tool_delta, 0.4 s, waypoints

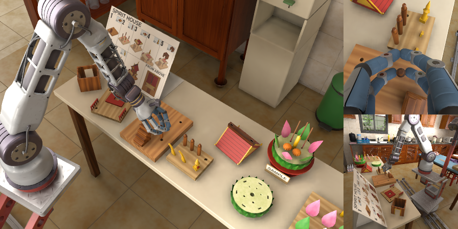R -24 1079 825, 61 76 -22, -34 1 -94, 0, tips 18 -7 146, 18 6 146, -18 14 146, -18 -14 146. Base. Camera 1997, 0 77 64, 100 -1 0

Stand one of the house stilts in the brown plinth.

R499501503500500500500t500502499i500496498m500496499r500504499 B500500500
